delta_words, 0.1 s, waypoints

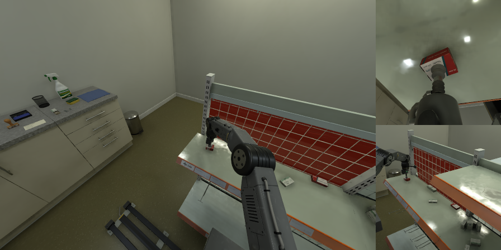R 147 653 571, 0 100 0, 85 0 -53, 0. Base. Camera 679, 0 63 77, 100 0 0

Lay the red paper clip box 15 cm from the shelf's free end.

R down 6 tipaway 0 open 40 B500500500
